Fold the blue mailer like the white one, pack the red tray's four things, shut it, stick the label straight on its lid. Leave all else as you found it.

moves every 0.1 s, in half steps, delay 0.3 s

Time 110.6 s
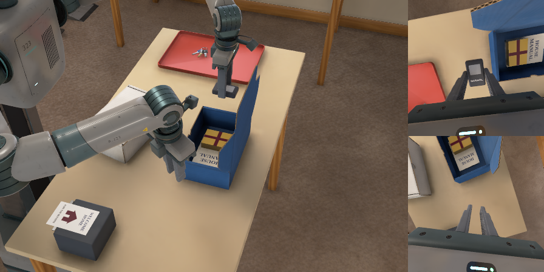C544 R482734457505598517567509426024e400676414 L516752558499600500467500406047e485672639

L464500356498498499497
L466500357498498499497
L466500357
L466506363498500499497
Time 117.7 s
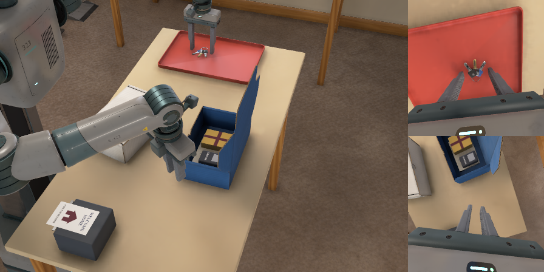C544 R482734457505598517567509426024e400676414 L498775650499600500406499535070e439693710

L498500499500500500495
hold
hold
L496500500500500500495
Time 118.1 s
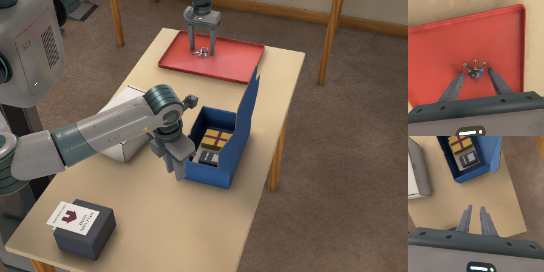C544 R482734457505598517567509426024e400677414 L498776650500600500406500535070e439693710

hold
L496500500500500500495
hold
L498500499500500500495
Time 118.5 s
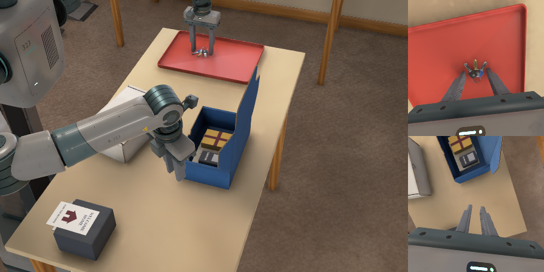C544 R482734457505598517567509426024e400677414 L498776650500600500406500535060e439693710

hold
L498500499500500500495
hold
hold
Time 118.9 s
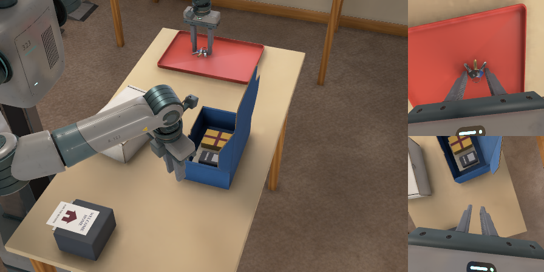C544 R482734457505598517567509426024e400677414 L498776650500600500406500535051e439694710

L497496501
L497478501500500500495
L497454501
L498434499
L498430499
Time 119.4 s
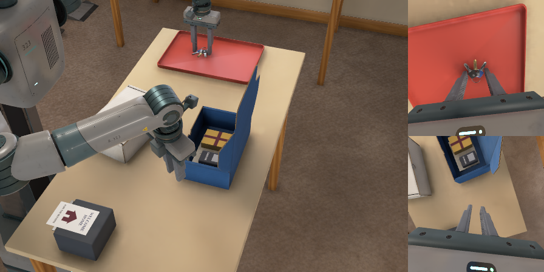C544 R482734457505598517567509426024e400677414 L498776650500600500406500535049e439694710

L498446499
hold
L498486499
hold
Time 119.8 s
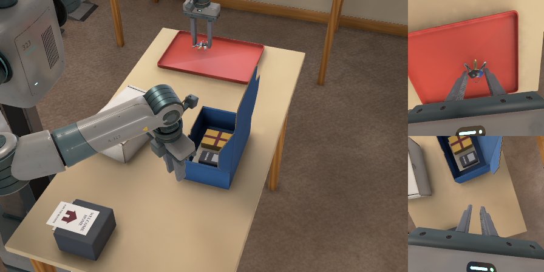C544 R482734457505598517567509426024e400676414 L498767650500600500406500535049e438692711

hold
hold
L505466465500488500500
L515440428500474500500
L523432392500460500500e585452435
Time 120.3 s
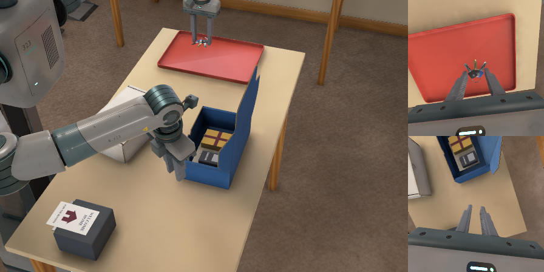C544 R482734457505598517567509426024e400676414 L498764650500600500406500535049e438692711

L528444372502450501500
L528464361500444500500
L531480356500440500500
L530490353498438499500
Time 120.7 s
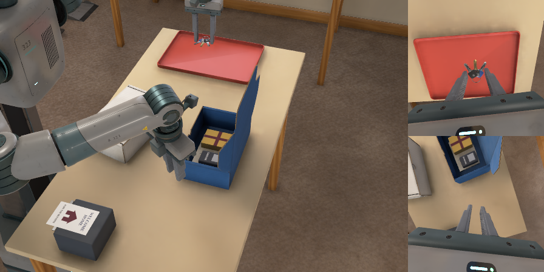C544 R482734457505599517567509426024e400676414 L500757639500600500402500521049e444688706

L531492351498436499500
L531494349500436500500e590470376
L531494349500436500500e584470369
L531494349501436498500
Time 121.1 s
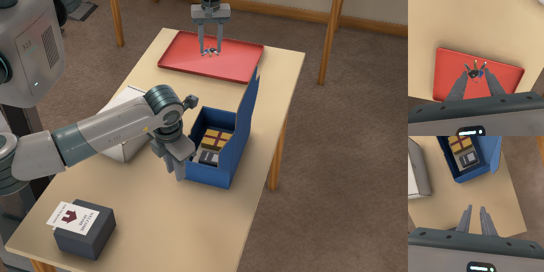C544 R482734457505598517567509426024e400676414 L506754617500600500401500488049e460682692

L531494349499436497500
L531494349499436497500
L531494351498436499500e553486355
L524496351498440499500
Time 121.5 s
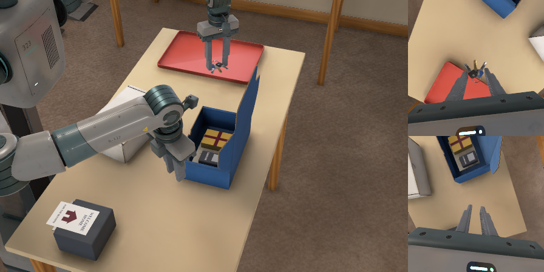C544 R482734457505598517567509426024e400676414 L511753593499600501411500455049e474677672

L513496350499444497500
L500498351499450497500
L487498351499456497500e521494358
L479500350498460499500
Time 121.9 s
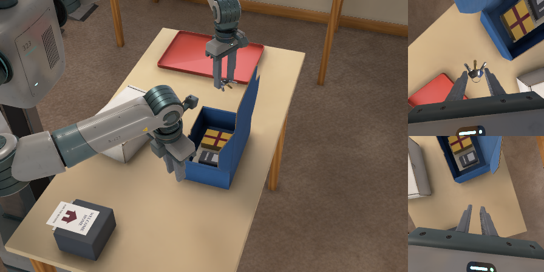C544 R482734457505598517567509426024e400677414 L517753569499600501431500427049e483675650

L474502350498462499500
L473504351498464499500
L474510359498466499500e494510359
L480536394498474499500
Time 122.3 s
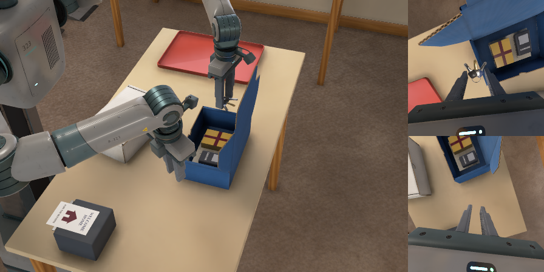C544 R482734457505598517567509426024e400676414 L515753545500600501451500413049e487673628

L485566436
L493580473
L496574494
L498548499
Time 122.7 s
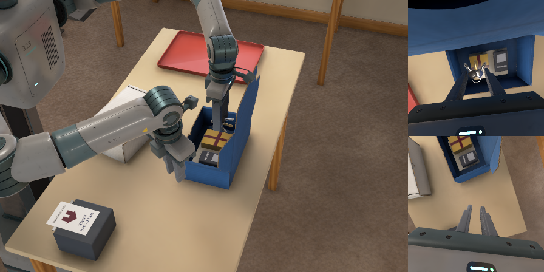C544 R482734456505598517567509426024e400676414 L512756524500600501467500406049e487674606

hold
hold
hold
hold
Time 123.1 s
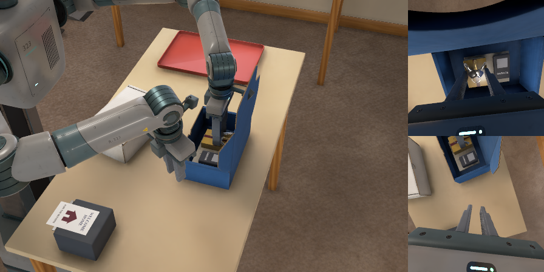C544 R482734457505598517567509426024e400676414 L512767522500600500469500405049e487681602

hold
hold
L498498504
L498496504500498500514
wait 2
L499496502
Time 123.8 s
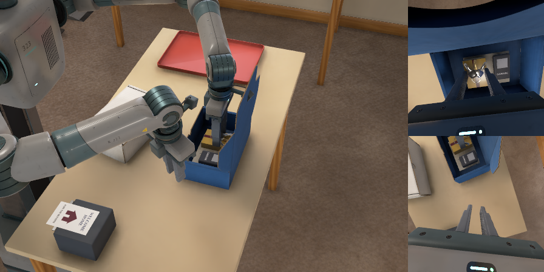C544 R482734457505598517567509426024e400676414 L511767522500600500469500405049e488682602

hold
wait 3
L500498504
L499498506
hold
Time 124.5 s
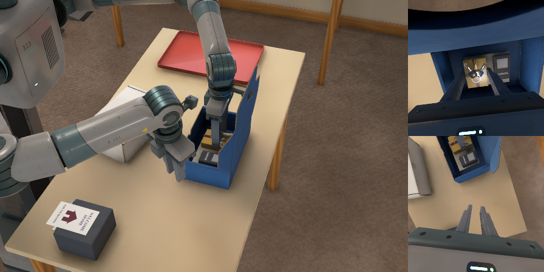C544 R482734457505598517567509426024e400676414 L511767522500600500469500405063e487682602

hold
hold
hold
R499496502 L499496502
R499490502e504494502 L499490502e499492493
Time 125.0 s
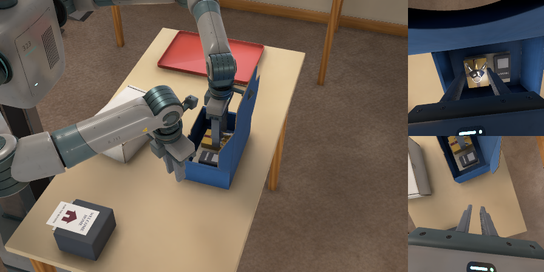C544 R482734457505598517567509426024e400676414 L512767523500600500469500405063e488682603

R498480504e504484502 L499480502e499482493
R498468504e504472502 L497468501e499470493
R497456503e504460502 L497458503e501462494
R499446502e504450502 L497446503e501454494
R499436502e505442502 L498436504e500446496
R499426502e505438502 L498428504e500440496
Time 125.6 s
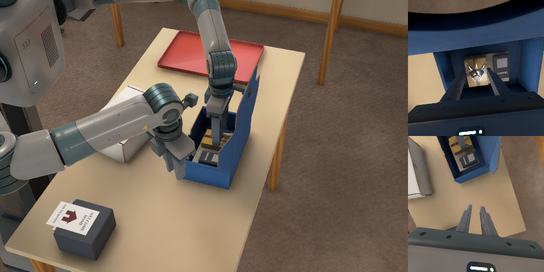C544 R482732457505598517567509426024e400674414 L512765522500600500469500405063e487679603

R498426504e505438502 L498428504e500440496
R498428504e505438502 L499428502e498440495
R498434504e505440502 L499434502e499444493
R498438504e505442502 L499436502e499444493
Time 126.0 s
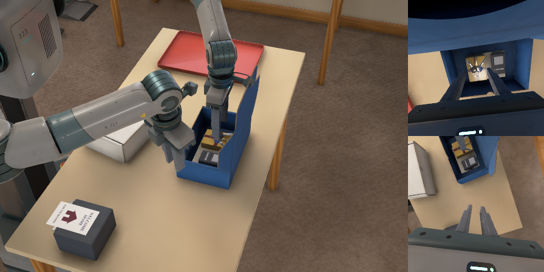C544 R482723456505598517567509426024e400665414 L512755523500600500469500405063e487670603

R498438504e505444502 L499438502e501446494
R498436504e505442502 L499438502e500444496
R498436504e505442502 L497438503e500444496
R497440501e504442502 L497440503e501446494
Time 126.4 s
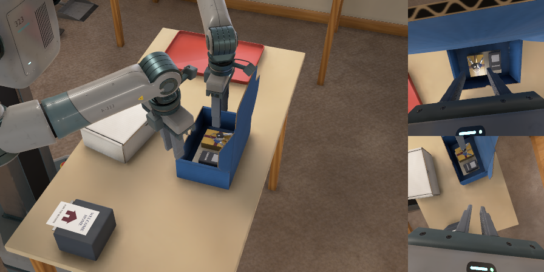C544 R482712457505598517567509426024e400655414 L512745523500600500469500405063e487660603

R497440501e504442502 L498440504e501446494
R499438502e505442502 L499438502e501446494
R498436504e505440502 L499438502e501444494
R498434504e505440502 L498434504e501442494
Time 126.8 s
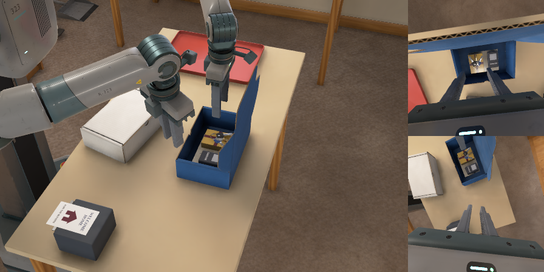C544 R482702457505598517567509426024e400646414 L512735523500600500469500405063e487650603

R498434504e505440502 L498434504e501442494
R498434504e505440502 L498434504e500442496
R498434504e505440502 L497434503e499442493
R498438504e505442502 L497438503e499446493
